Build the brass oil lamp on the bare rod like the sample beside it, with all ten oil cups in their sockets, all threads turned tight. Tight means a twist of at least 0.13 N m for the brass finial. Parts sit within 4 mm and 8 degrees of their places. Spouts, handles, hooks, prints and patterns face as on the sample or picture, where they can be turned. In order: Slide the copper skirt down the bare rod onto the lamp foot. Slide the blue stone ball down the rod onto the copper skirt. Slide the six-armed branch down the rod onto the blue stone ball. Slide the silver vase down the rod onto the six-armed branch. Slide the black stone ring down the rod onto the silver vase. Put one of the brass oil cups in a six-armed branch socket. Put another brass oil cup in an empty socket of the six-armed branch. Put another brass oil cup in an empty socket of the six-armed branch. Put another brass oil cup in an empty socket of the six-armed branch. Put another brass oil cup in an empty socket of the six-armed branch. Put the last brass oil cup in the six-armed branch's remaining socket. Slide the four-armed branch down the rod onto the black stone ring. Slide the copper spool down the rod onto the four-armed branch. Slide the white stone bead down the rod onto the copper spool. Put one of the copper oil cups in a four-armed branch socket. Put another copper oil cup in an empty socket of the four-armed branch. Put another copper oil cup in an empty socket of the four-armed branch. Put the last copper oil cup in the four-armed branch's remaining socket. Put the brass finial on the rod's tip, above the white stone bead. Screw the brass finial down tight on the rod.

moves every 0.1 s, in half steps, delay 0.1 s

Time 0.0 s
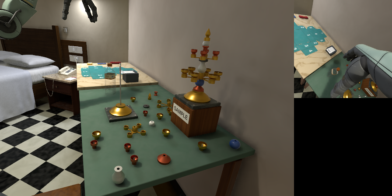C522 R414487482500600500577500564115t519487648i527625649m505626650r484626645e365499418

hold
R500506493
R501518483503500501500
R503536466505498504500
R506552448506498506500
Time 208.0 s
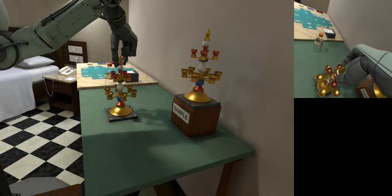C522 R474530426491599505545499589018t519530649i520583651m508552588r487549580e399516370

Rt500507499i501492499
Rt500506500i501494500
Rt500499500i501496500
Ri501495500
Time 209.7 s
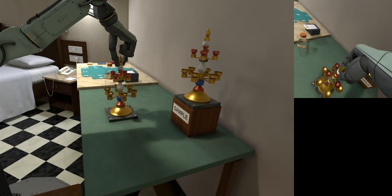C522 R473530426493599508576500565004t516539649i523572650m508553577r486550569e390516368

R501498497500524500500r500501499
R501500497500516500500
R502500499500494500500
hold
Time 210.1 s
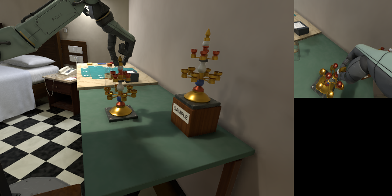C522 R473530426495599510587500550005t516539649i521572650m508554576r486551568e388516367

hold
Rt508523493i503480493
hold
Rt505513497i502489497
Rt500501500i500499500
Rt500499500i500500499
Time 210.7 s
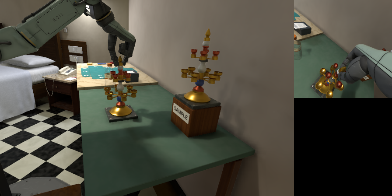C522 R473530426494599509584500554006t517538649i521572650m508554576r486551568e388516367

Ri500500499
Rt500500499i499501500
Rt500499500
Rt500496500i499504500
Rt502493500i499508500m500499506r500498505
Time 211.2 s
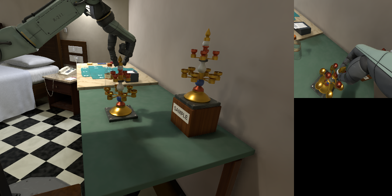C522 R474530426494599509584500554009t516536649i521574650m508554576r486551568e388516367

Rt502495500m500499505r500497508
Rt502498500i499503500m499499509r500497508
Rr500499506
Rm500500506r500500504
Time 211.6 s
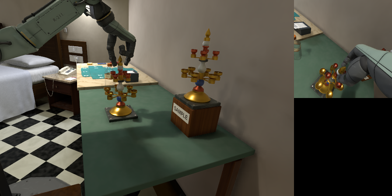C522 R474530426494599509585500553018t518530649i520582650m508552582r487548575e388516367

hold
Rm500500503
Rt501500500r500500501
hold
Rm500501501
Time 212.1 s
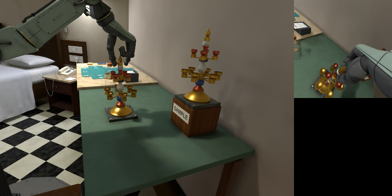C522 R474530426494599509584500554017t519530649i520582650m508552589r486548580e388516367

Rt500504500i500496500
Rt500506500i501494500
Ri501494500
Rt500505500i501494500
Rt500505500i501494500
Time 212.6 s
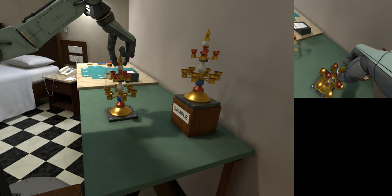C522 R474530426494599509584500554009t520536649i521575650m508553590r486548580e388516367

Rt500500499i501494500
Rt501508498i501492498m500500499r500500499
Rt501517495i502484494m500499496r500500497
Rt502520494i503483493r500500496
Rt501512497i501491497m500500496r500500496
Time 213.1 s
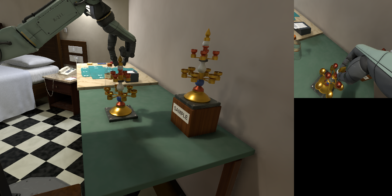C522 R474530426494599509584500554006t519537649i521572650m508552587r487548578e388516367

R499500498500506500500m500500496r500500497
R499498498500520500500m500500496r500500497
R499498498499530498500t502511497m500500496r500501497
R498498497499534498500
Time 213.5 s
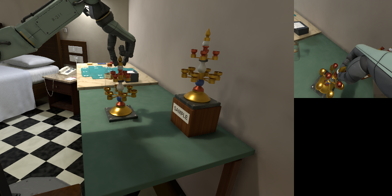C522 R473530426495599510588500548006t519538649i521573650m508552583r487548574e387516366

R498498497500534500500m500500496r500501497
R499500498500534500500t503512497i502488496r500501497
R499498498498534501500t503513496i502486495m500500497r500501497
R499498498498532501500t504515496i502485495m500501498r500501498
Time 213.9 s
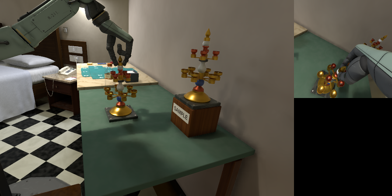C522 R473530426498599511597500523005t518538648i521572650m508552579r486550570e386516365

R497498499500532500500t505516496i502484495m500501498r500502498
R497498499500534500500t506518495i503482494m500501498
R499498498500534500500
R499500498500534500500t508520493i503480492
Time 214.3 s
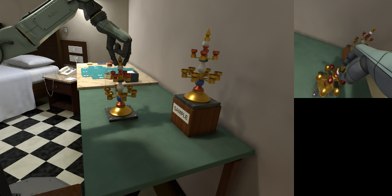C522 R473529426501599511600500495004t515539648i522572650m508554576r486552567e388516367

R497500499498534501500t509523492i503478491
R497498499498534501500t511523492i503477491
R496498498500528500500i503478491
R496498498500514500500t513523492
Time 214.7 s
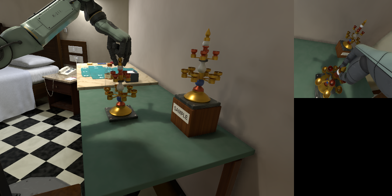C522 R473530426503599510596500472003t514540648i522571650m508554575r486552567e390516370

hold
hold
R499498498500500500500
Rt514523492
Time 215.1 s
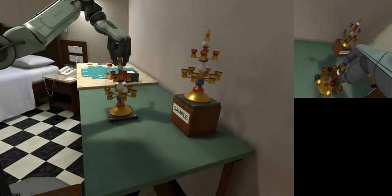C522 R473530426504599510594499467003t514540648i521571650m508554575r486552567e391516371

hold
hold
R500500500
hold
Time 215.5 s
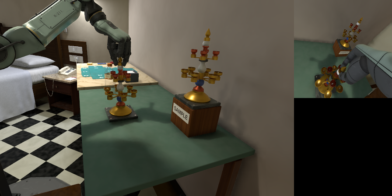C522 R473530426504599510594499467004t515540648i521571650m508554575r486552567e391516371

Rt515524492i504479492
hold
Rt512518495i502484495
Rt503506499i499494499
Rt499500500i499500500
Rt499499500
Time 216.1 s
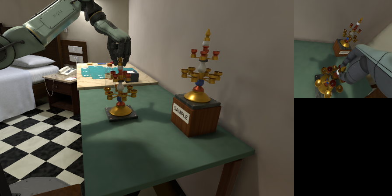C522 R473529426504599510594499467005t514539648i522572651m508554575r486552567e391516371

R499500498t501499500i499501499
hold
Rt501497499i499503499
Rt503493500i499507500m500499503r500498504
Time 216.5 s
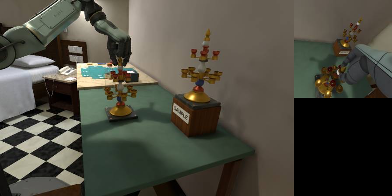C522 R473530426504599510594499467007t514537648i521574650m508554575r486552567e391516371

Rt504493500i499509500m500499505r500497507
Rt504496501i499505500m500499509r500497508
Rm500501506r500499507
Rm500500504r500500505
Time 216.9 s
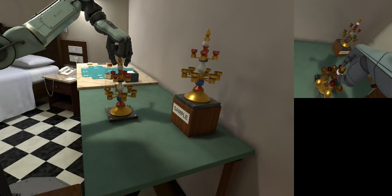C522 R473530426504599510594499467018t518530648i520582650m508552583r487549575e391516371

Rt501501500m500500503r500500503
Rr500500502
Rm499500503
R500500500500498500500m499500503
R500500500498484501500
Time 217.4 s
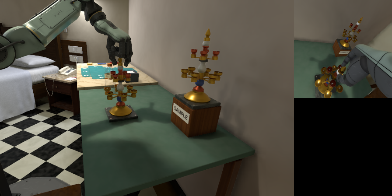C522 R473529426504599510594499467017t519531649i520582650m508552587r487549579e391516371

R499500498498470501500m500500502
R499498498500466500500
R499498498500464500500
R502500499501464502500
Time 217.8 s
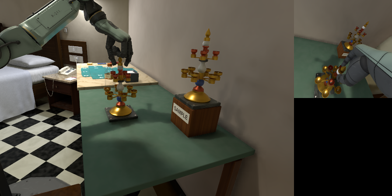C522 R473529426501600510599500488017t519531649i520582650m508552589r486549580e388516367

R502500499503464501500
R502500499502464499500
R500500500499466498500
R500498500500480500500
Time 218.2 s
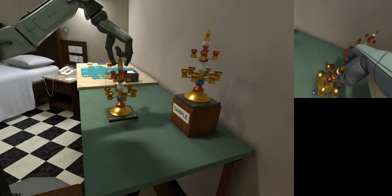C522 R473529426498599510599500513017t519531649i520582650m508552589r486549580e386516366

hold
hold
hold
Rt500503500i500498500
Rt500505500i500496500
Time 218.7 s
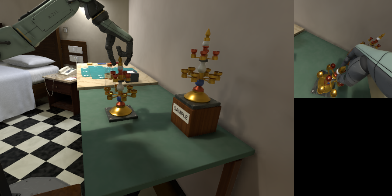C522 R473529426497599510598500522017t519531649i520582650m508552589r486549580e386516366

hold
Rt500504500i500496500
Rt500503500i500496500
Rt500503500i500496500
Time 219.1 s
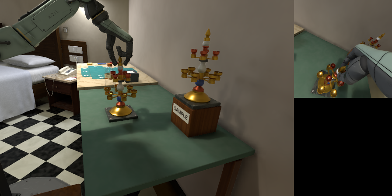C522 R473529426497599510598500521008t519537649i521577650m508552589r486549580e386516366

Rt500504500i500496500
Rt500499500i500496500
Rt501507498i501493498m500500499r500500499
Rt502517495i503484495m500500496r500500496
Rt503524491i504478491
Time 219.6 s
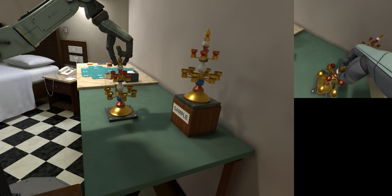C522 R473529425497599510598500521005t519539648i521574650m508552588r486549578e386516366

Rm500500496r500500496
R498500501500508500500t502523492i503478492m500500496r500500497
R499500503500522500500i504478492m500500496r500500497
R498500501500532500500m500500496r500501497
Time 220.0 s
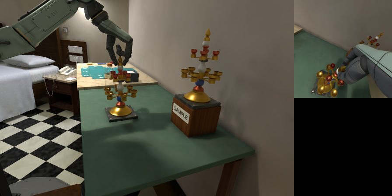C522 R473529426498599510599500513004t519540648i521573650m508552583r487549573e386516366

R500500500500536500500
R500500500500536500500m500500496r500501497
R500500500500536500500
R498500501498536501500t506523493m500501497r500501497
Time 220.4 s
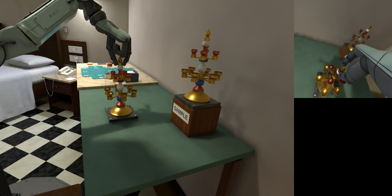C522 R473529426502599511599500486003t516540648i523572650m508552578r486550570e388516368

R497500499498536501500t508520494i502482493m500501498
R499500498500536500500t509512497i500489496m500501498r500501498
R499500498500536500500t509509498i499492497r500501499
R497500499498528501500t510512497i500489497
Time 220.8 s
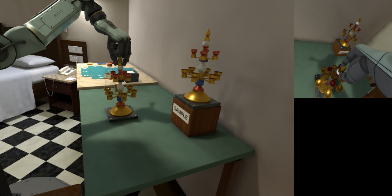C522 R473529426504599510593500462003t514541648i522573650m508554576r486551567e391516371

Rt511515496i501487496
R500500500500500500500t511517495i502483495
Rt512516495
Ri502484495
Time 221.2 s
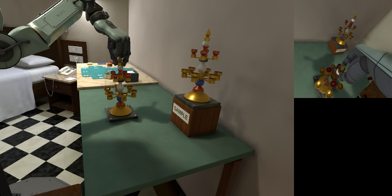C522 R473529425505599510589500455003t515541648i522573650m508554575r486552567e393516373

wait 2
R501500502500500500500t511515496i501486495
Rt505507498i500493498
Rt500499500i501500500
Ri500501500
Ri500501500
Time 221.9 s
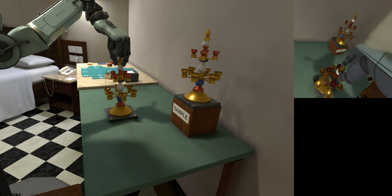C522 R473529425505599510589500455005t514539648i522574650m508554575r486552567e393516373

Rt501499500i500501500
Rt501498500i500502500
Rt502494500i499505500m500500502r500499502
Rt504493501i499506500m500499507r500498506
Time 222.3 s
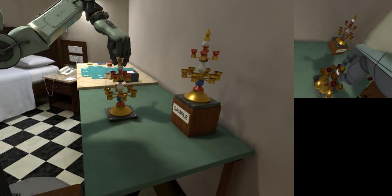C522 R473529426505599510589500455010t515536648i521577650m508554576r486551568e393516373

Ri499504500m500498509r500497508
Rm500499508r500498508
Rt501499500m500500506r500499506
Rt501500500m500501504
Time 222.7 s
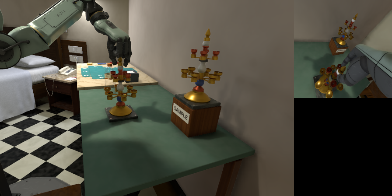C522 R473529426505599510589500455016t518531649i520582650m508552585r487548577e393516373

Rm500500503r500500502
Rm500500502
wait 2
R499490498
R497480495501498497500
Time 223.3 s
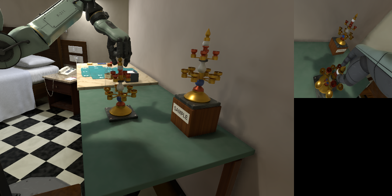C522 R473529426505599510589500455016t519531649i520582650m508552589r487548579e393516373

R493476488502496492500
R492478479503494486500
R492482463503492482500
R499486447502492480500
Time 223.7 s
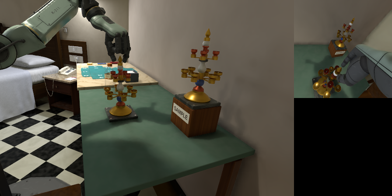C522 R472524422512599512591494458016t519531649i520582650m508552589r487548579e388516367

R520482439497498483500
R540474439490506492500
R554472447486510497500
R555474456486510499500
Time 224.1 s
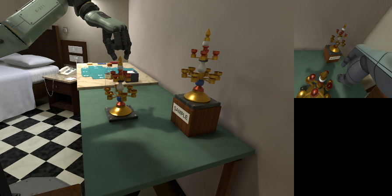C522 R477520410521597509590484460016t519531649i520582650m508552589r487548579e384516363

R541482467490508499500
R526488477493504497500
R512494488
hold
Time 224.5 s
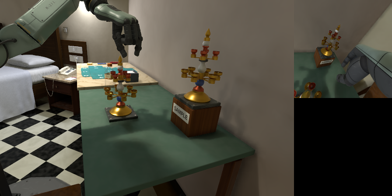C522 R486516402523597501588480456016t519531649i520582650m508552589r487548579e390516368

hold
hold
hold
hold
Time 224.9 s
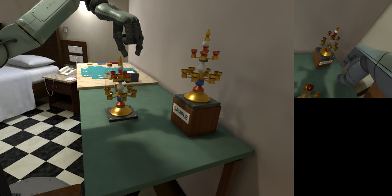C522 R486516402523597500588480456016t519531649i520582650m508552589r487548579e389516368

hold
hold
hold
hold
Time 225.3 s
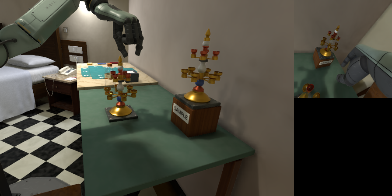C522 R486516402523597500588480456016t519531649i520582650m508552589r487548579e389516368

hold
hold
hold
hold
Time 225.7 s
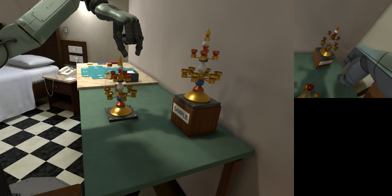C522 R486516402523597500588480456016t519531649i520582650m508552589r487548579e389516368

done
